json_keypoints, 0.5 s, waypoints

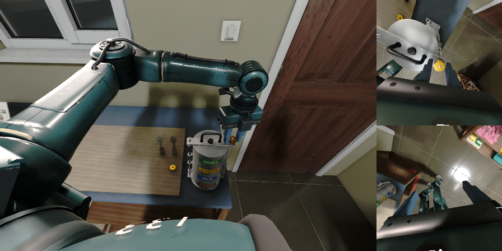R 280 -380 379, 0 1 -100, -48 -88 -1, 110. L 463 28 247, 0 0 -100, 58 -82 0, 31. Base. Head 23 43. Camera 106 32 610, 67 29 -68, 39 -92 0
{"right": {"points": [280.6, -381.4, 498.6, 311.5, -323.5, 379.0, 249.1, -437.5, 378.3]}, "left": {"points": [463.5, 27.7, 366.7, 478.3, 7.1, 246.7, 448.6, 48.9, 246.8]}, "base": [0.0, 0.0, 0.000], "head": [0.401, 0.750]}

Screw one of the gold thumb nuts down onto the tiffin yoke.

{"right": {"points": [280.8, -381.4, 499.7, 311.8, -323.6, 380.1, 249.4, -437.6, 379.3]}, "left": {"points": [463.7, 27.8, 368.0, 488.9, 29.4, 248.0, 437.8, 26.1, 248.1]}, "head": [0.398, 0.749]}
